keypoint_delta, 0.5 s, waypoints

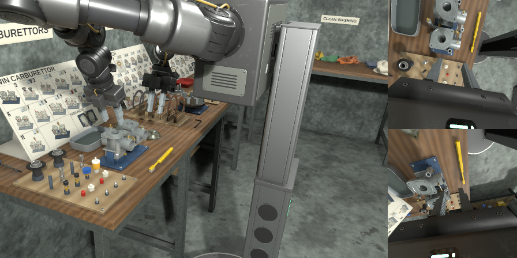R -113 397 1070, -11 95 -29, 93 0 -37, 30. L -228 382 924, 13 94 31, 93 0 -38, 46. Base. Camera 1428, 3 40 92, 100 -6 0

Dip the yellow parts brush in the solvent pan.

R503499496500500501500500501 L503499497500500500500499500 B500500499
